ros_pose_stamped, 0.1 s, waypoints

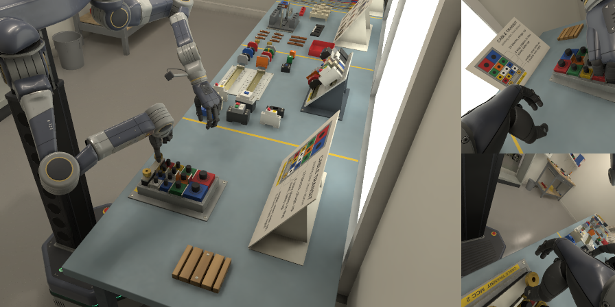R 343 -14 92, 2 1 -100, -49 87 0, 67, tips 15 5 124, 24 87 125, 6 87 125, -10 40 64, -22 39 58. L 447 152 131, 0 -1 -100, -86 50 0, 36, tips 14 -22 124, 24 -72 126, 6 -72 126, -10 -40 66, -21 -39 59. Base. Camera 877 -953 960, -22 74 -63, 95 32 5
right_pose: {position: {x: 0.3434, y: -0.0135, z: 0.0918}, orientation: {x: -0.255, y: 0.967, z: 0.003, w: 0.011}}
right_gripper: {position: 0.0668}
right_thumb: {thumb_x: 0.0148, thumb_y: 0.0049, thumb_z: 0.1239}
right_index: {index_x: 0.0241, index_y: 0.0865, index_z: 0.1251}
right_middle: {middle_x: 0.0063, middle_y: 0.0869, middle_z: 0.1250}
right_ring: {ring_x: -0.0099, ring_y: 0.0401, ring_z: 0.0641}
right_little: {little_x: -0.0217, little_y: 0.0389, little_z: 0.0583}
left_pose: {position: {x: 0.4472, y: 0.1523, z: 0.1310}, orientation: {x: 0.498, y: -0.867, z: 0.004, w: 0.004}}
left_gripper: {position: 0.0356}
left_thumb: {thumb_x: 0.0145, thumb_y: -0.0216, thumb_z: 0.1242}
left_index: {index_x: 0.0240, index_y: -0.0722, index_z: 0.1255}
left_middle: {middle_x: 0.0063, middle_y: -0.0723, middle_z: 0.1256}
left_ring: {ring_x: -0.0099, ring_y: -0.0402, ring_z: 0.0658}
left_little: {little_x: -0.0211, little_y: -0.0393, little_z: 0.0592}
base: {forward: 0.0000, left: 0.0000, turn_left: 0.000}

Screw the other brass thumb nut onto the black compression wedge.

right_pose: {position: {x: 0.3421, y: -0.0115, z: 0.0920}, orientation: {x: -0.256, y: 0.967, z: 0.001, w: 0.002}}
right_gripper: {position: 0.0533}
right_thumb: {thumb_x: 0.0148, thumb_y: 0.0083, thumb_z: 0.1248}
right_index: {index_x: 0.0241, index_y: 0.0867, index_z: 0.1251}
right_middle: {middle_x: 0.0062, middle_y: 0.0871, middle_z: 0.1250}
right_ring: {ring_x: -0.0099, ring_y: 0.0401, ring_z: 0.0654}
right_little: {little_x: -0.0207, little_y: 0.0389, little_z: 0.0600}
left_pose: {position: {x: 0.4470, y: 0.1515, z: 0.1312}, orientation: {x: 0.504, y: -0.864, z: 0.001, w: 0.003}}
left_gripper: {position: 0.0360}
left_thumb: {thumb_x: 0.0146, thumb_y: -0.0216, thumb_z: 0.1242}
left_middle: {middle_x: 0.0063, middle_y: -0.0724, middle_z: 0.1256}
left_ring: {ring_x: -0.0100, ring_y: -0.0402, ring_z: 0.0650}
left_little: {little_x: -0.0215, little_y: -0.0395, little_z: 0.0583}
base: {forward: 0.0007, left: 0.0001, turn_left: 0.000}
